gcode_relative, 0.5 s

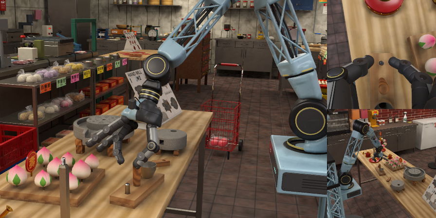R 598 323 134, 18 48 -86, 96 -28 4, 30, tips 0 -28 175, 30 124 157, 0 25 178, -30 125 157. Camera 313 1403 539, 17 -96 -22, -98 -18 3

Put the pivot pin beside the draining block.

G91 G1 X3.6 Y-5.2 Z-29.5 A0.5 B-0.1 C0.0 S29.9
